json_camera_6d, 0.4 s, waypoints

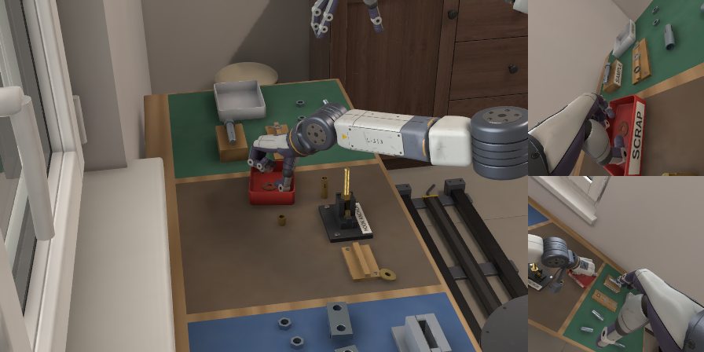R 166 -285 1524, 3 85 53, -99 10 -10, 96, tips 15 -12 123, 21 106 124, 4 106 125, -13 107 122, -28 104 102. L 8 10 1579, -30 82 48, 56 56 -61, 22, tips 17 -21 106, 17 -73 108, 6 -44 74, -10 -40 66, -22 -39 59. Camera 867, -3 -85 -53
{"right": {"position": [0.166, -0.285, 1.524], "rotation": [0.140, 0.523, -0.841, -0.990, 0.099, -0.103], "gripper": 0.096, "thumb": [0.015, -0.012, 0.123], "index": [0.021, 0.106, 0.124], "middle": [0.004, 0.106, 0.125], "ring": [-0.013, 0.107, 0.122], "little": [-0.028, 0.104, 0.102]}, "left": {"position": [0.008, 0.010, 1.579], "rotation": [0.771, -0.090, 0.631, 0.562, 0.562, -0.607], "gripper": 0.022, "thumb": [0.017, -0.021, 0.106], "index": [0.017, -0.073, 0.108], "middle": [0.006, -0.044, 0.074], "ring": [-0.010, -0.040, 0.066], "little": [-0.022, -0.039, 0.059]}}

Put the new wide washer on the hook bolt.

{"right": {"position": [0.166, -0.285, 1.524], "rotation": [0.139, 0.523, -0.841, -0.990, 0.099, -0.103], "gripper": 0.096, "thumb": [0.015, -0.012, 0.123], "index": [0.021, 0.106, 0.124], "middle": [0.004, 0.106, 0.125], "ring": [-0.013, 0.107, 0.122], "little": [-0.028, 0.104, 0.102]}, "left": {"position": [0.017, -0.056, 1.519], "rotation": [0.409, -0.352, 0.842, 0.866, 0.440, -0.237], "gripper": 0.023, "thumb": [0.017, -0.021, 0.106], "index": [0.016, -0.073, 0.108], "middle": [0.006, -0.044, 0.074], "ring": [-0.010, -0.040, 0.066], "little": [-0.021, -0.039, 0.059]}}
